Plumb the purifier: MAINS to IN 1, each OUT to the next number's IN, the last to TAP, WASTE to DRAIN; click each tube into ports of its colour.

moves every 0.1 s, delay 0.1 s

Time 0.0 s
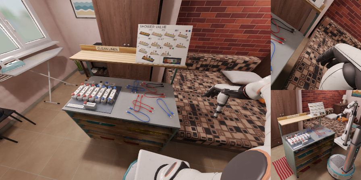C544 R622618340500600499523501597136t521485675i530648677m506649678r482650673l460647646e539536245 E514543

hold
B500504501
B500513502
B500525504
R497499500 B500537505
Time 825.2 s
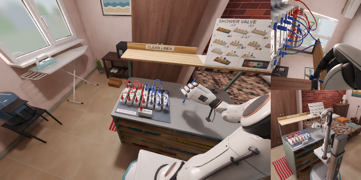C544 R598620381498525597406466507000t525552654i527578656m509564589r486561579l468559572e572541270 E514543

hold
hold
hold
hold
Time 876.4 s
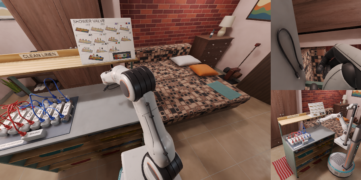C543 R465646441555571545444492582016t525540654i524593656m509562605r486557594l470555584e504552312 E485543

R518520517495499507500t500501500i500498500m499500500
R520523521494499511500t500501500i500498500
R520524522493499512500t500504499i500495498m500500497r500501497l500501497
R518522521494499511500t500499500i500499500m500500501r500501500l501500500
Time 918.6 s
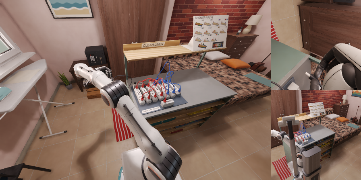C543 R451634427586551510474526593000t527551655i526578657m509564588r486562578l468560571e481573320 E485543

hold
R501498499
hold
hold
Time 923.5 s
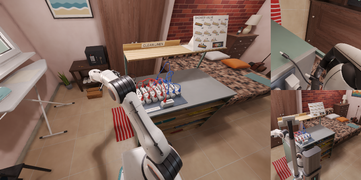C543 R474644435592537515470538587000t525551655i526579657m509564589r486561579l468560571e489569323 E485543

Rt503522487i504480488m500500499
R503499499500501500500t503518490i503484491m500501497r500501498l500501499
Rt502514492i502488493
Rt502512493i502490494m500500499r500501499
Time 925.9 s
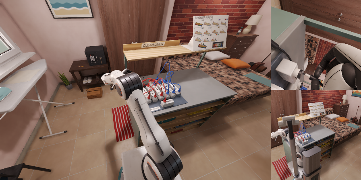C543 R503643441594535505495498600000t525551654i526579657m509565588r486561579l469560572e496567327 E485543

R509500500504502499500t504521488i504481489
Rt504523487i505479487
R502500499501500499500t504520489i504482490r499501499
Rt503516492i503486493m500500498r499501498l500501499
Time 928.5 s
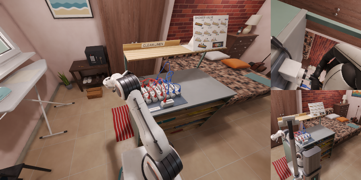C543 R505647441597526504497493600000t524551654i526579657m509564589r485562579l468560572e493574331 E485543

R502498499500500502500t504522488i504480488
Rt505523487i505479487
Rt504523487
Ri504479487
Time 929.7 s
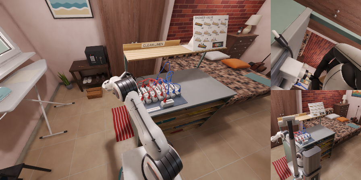C543 R503647441599512505496494600000t524552654i526579657m509565587r486562577l468560571e490579333 E485543

R500504499500500495500t505523487i505479487l501499501
R501504499t505526485i505477485r500500501
hold
R502502499
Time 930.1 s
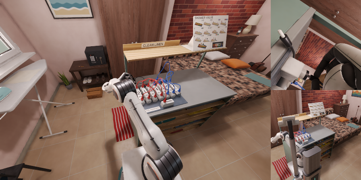C543 R503647441600507505495494600000t524552654i526579657m509565588r486561579l468559571e489581334 E485543

hold
hold
R502503499
R502505499
R502507499
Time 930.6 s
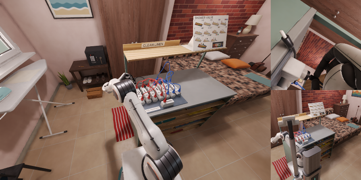C543 R503648441600507505495494600000t524552654i526579657m509565588r486561579l469559572e489581334 E485543

R503507499
R503507499
hold
hold
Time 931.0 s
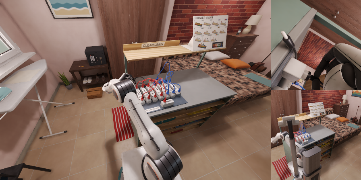C543 R503649441600507505495494600000t522552654i526579657m509565588r486561579l469559572e489582334 E485543

hold
R502502499
R502499500t508525485
hold
hold
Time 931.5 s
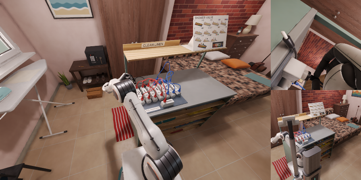C543 R503648441600507505495494600000t523552654i526579657m509565588r486561579l469559572e489581334 E485543

R501500500
hold
R501499499500500500500
hold
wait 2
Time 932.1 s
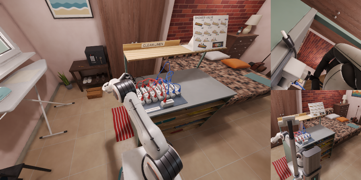C543 R503648441600507505495495600000t524552654i526579657m509565588r486561579l469559572e489581334 E485543

R501499499
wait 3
Rt506524486
Rt503512494i502489494
Rt500499500i500499500
Ri500501500
Rt500498500i500502500
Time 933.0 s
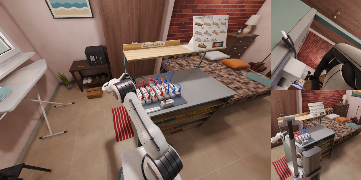C543 R503648441600507505495495600000t524551654i526579657m509565588r486561579l469559572e489581334 E485543

Rt500498500i500503500
Rt500497500i499503500
Rt500495500i499507500m500498507r500499502l500499502
Rt500498500m500497510r500497509l501497507
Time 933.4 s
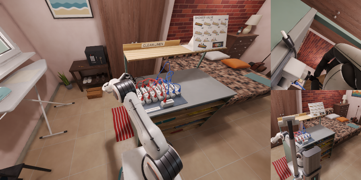C543 R503648441600507505495495600004t524548654i526583657m509565589r486561579l469559572e489581334 E485543

Ri499504499m500497510r500498506l501498505
Rm499500508r500498509l501498508
R502498500501500500500m499500507r500499507
R504496500502500500500m500500503r500499506l501499506
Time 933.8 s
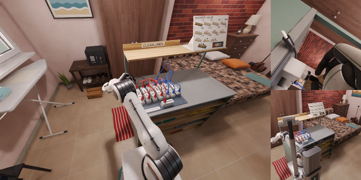C543 R503648441600507505495495600007t524546654i525588657m509561600r486558587l469556578e489581334 E485543

R506495500503500500500i500499500m500500503
R506494500504500500500r500500501
R505493500503500500500t501500500r500500501
R505493499503500500500
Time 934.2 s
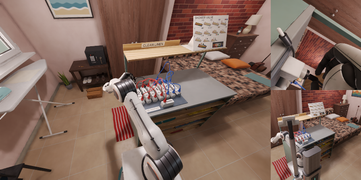C543 R504647441600506505495490599007t524546655i525588657m509561604r486557593l470555584e490580334 E485543

R505494499
hold
hold
hold
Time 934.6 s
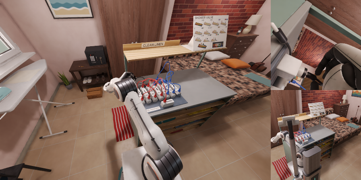C543 R506645441600506506495488599007t525546655i525588657m509561605r486557594l470555584e490579333 E485543

hold
Rt500505500i501495500
hold
Ri501495500
Rt500497500i500495500
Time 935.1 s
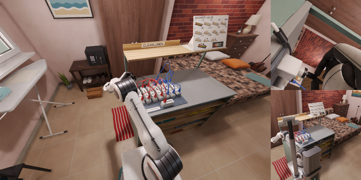C543 R506645441600506506495488599001t524550655i526583657m509561605r486557594l470555584e490579333 E485543

Ri500495500
Ri500495500
Ri501494500
Rt500502500i500499499
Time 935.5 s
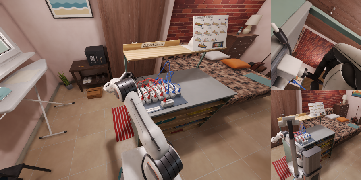C543 R506645441600506506495488599002t524546655i526578658m509561605r486557594l470555584e490579333 E485543

Rt500504499i500498498m500501500r500500499l500500499
Rt501506498i501497497m500500496r500500496l501501497
Ri501497498l501501496
Rt500503499m500500495r500500496l501501496
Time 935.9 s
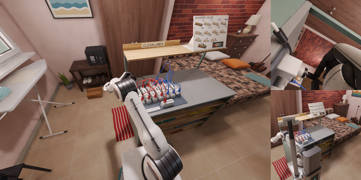C543 R506645441600506506495488599000t524549654i527578656m509562602r486558591l470556582e490579334 E485543

Ri500497499m500500495r500500496l500501496
Rr500500496
Rm500500496r500501496l500501497
Rt501504499i501496498m500500496r499501497l500501497
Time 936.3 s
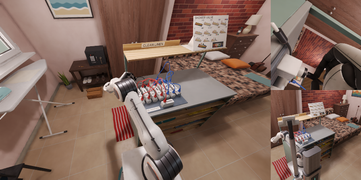C543 R506645441600506506495488599000t524549654i526578657m509562597r486558586l470557578e490579333 E485543

hold
Rt500502499i500498499m500500499r500500499l501500500
Rt500499500i499500500m500500503r501499502l500499502
Ri500501500m500500503
Rt500498500i500502500
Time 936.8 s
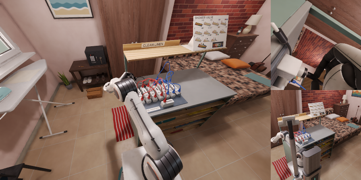C543 R506645441600506506495488599000t524549655i526578657m509562595r487558585l469557577e490579333 E485543

Rt500498500i500502500
Rt500498500
Ri499503500m500500502r500500501l501500501
Rt500501500i499503500m500500503r499500503l501500502
R500499500t501503500m500500506r499501505l500500504
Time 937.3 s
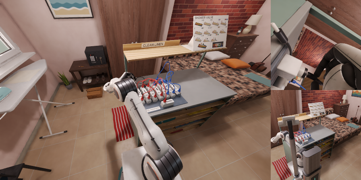C543 R506645441600506506495488599004t524546654i526582657m509562598r487557587l470557578e490579333 E485543

R499499499m500499505r499501505l500500504
R499499499m500500503r500500503
Rm499501503r500499502l500499502
Rt500501500l501499501
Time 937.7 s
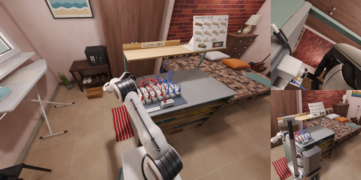C543 R505645441600506506495488599002t524549655i525584657m509561603r486558592l469557582e490580334 E485543

Rl501499501
Ri500498499r500500501l501500502
Ri501494500m500500501
Rr500500501l500500501
Rt500500499i501494500
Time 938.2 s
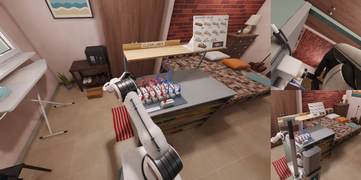C543 R505645441600506506495488599002t524549655i525583657m509562605r486557593l470556585e490580333 E485543

Rt500501500i500499499
Rt500503499i500497498m500500499r500500499l500500499
Rt501505498i501496497m500500495r500500496l501500496
hold
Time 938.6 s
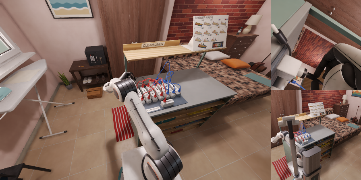C543 R505645441600506506495488599000t524550655i526579657m509562603r486557592l470556583e490580333 E485543

Rt501505498m500500495r500500496l501501496
Ri500496498m500500496r500500496l501501496
R500500499m500500496r500500496
Rm500500496r500501496l500501497
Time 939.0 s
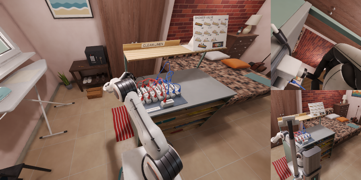C543 R505645441600506506495488599000t524550654i526579657m509562598r486557587l470557579e490580333 E485543

Ri501495498m500500496r500501496l500501497
hold
Rt501503499i501498498m500500501r500500501l501499501
Rt501501500i500502499m500500503r500498504l500500504
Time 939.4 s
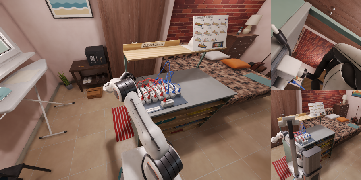C543 R505645441600506506495488599000t524550654i526578657m509562593r486557583l470558575e490580334 E485543

Rt500499500i499505500m500500511r500500508l500499505
Rm500500509
Ri499503500r499501505l500500502
Rm500501503l500500502
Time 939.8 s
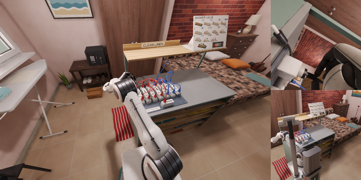C543 R505645441600506506495488599002t524549654i525584657m509561604r486557592l469557581e490580334 E485543

R500498499r500500502l500500502
R499498499i500499500l500500502
Rr500500501l501499502
hold
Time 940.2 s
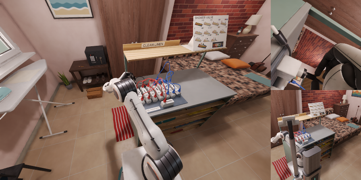C543 R504645441600506506495488599002t524549654i525584657m509562605r486557594l469556583e490580333 E485543

hold
Rt500503500i500496500
Rt501505500i501495500
Ri501495500
